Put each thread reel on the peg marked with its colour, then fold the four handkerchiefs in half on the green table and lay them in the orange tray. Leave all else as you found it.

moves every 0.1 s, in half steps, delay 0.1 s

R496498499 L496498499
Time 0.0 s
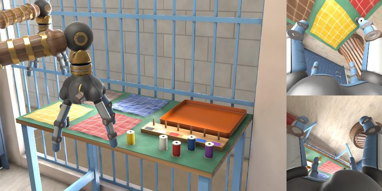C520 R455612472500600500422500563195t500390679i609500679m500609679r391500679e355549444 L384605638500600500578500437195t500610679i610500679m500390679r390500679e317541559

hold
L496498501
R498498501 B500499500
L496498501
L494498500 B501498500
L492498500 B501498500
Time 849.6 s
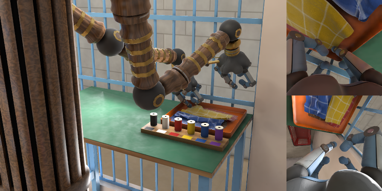C520 R597616588523590538575459552015t500500679i534500632m500534632r466500632e502596509 L558661648527595519427532440014t500499678i534500632m500466632r466500632e466562566

L503496497
L503498497
L503498497
L501496496
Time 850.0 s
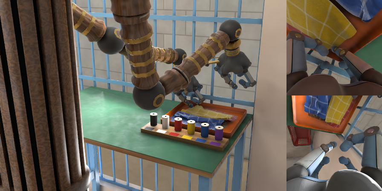C520 R597616588523590538575459552015t500500679i534500632m500534632r466500632e502596509 L559661648527595519427532440014t500500678i534500632m500466632r466500632e467560568

L501496496
L503498495
L503498497
L503496495
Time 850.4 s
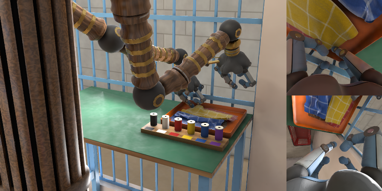C520 R597616588523590538575459552015t500500679i534500632m500534632r466500632e502596509 L561661648526595519427532439014t500499678i534500632m500466632r466500632e467559569

L503496495
L501496498
L499496498
L497498497
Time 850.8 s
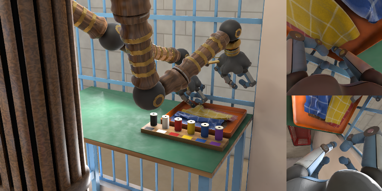C520 R597616588523590538575459552015t500500679i534500632m500534632r466500632e502596509 L562661647527595519427532440014t500500678i534500632m500466632r466500632e468557571

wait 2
Lt500501501
hold
L493496498t500502501
L493496496
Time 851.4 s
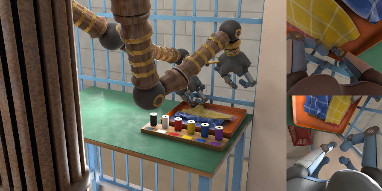C520 R597616588523590538575459552015t500500679i534500632m500534632r466500632e502596509 L562661647527595519427532440013t500499679i534500632m500466632r466500632e468557570

Lt500503501
Lt500502500
hold
hold
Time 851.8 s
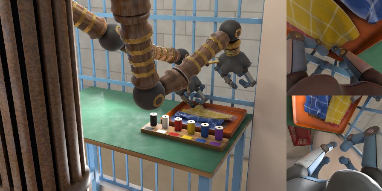C520 R597616588523590538575459552015t500500679i534500632m500534632r466500632e502596509 L562661647527595519427532440015t500501678i534500632m500466632r466500632e468558570

L495492497
L495486497t500500501
L495480497
L495474495t500498500
